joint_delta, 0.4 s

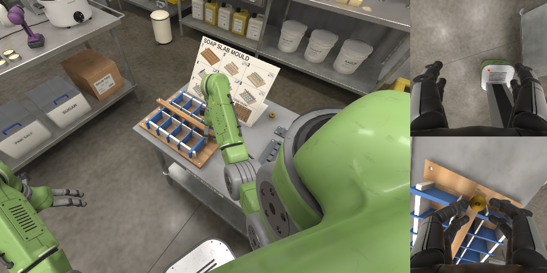R joints 19 -7 57 61 124 143 -31, 488 -337 93, 0 0 -100, -71 70 0, 39, tips 18 -28 147, 18 27 147, -18 27 147, -18 -27 146. L joints 10 -17 72 59 118 150 -162, 477 268 128, 0 0 -100, 0 -100 0, 126, tips 18 74 147, 18 -74 147, -18 -74 147, -18 74 147. Torso joints 743. Base. Head -33 55. Camera 94 -39 770, 48 -31 -82, -55 -84 0

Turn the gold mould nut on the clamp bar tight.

R500426605446534454034499t500500500i500500500m500500500r500501500 L500501499500500500500500 B500500500
